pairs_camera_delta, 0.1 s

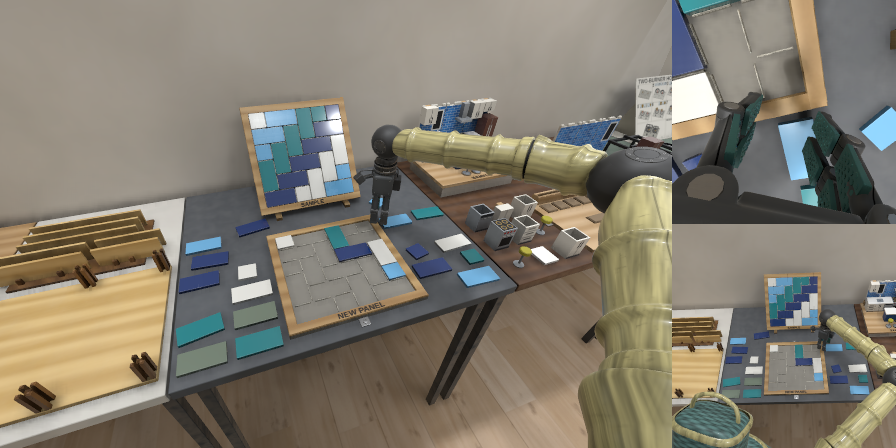R 136 -36 937, 0 78 63, 21 -62 76, 56. Base. Camera 624, 0 -78 -63

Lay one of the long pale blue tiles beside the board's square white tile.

position x=+24 y=-5 z=+12 rotation rx=+0.0 ry=-6.8 rz=-5.9
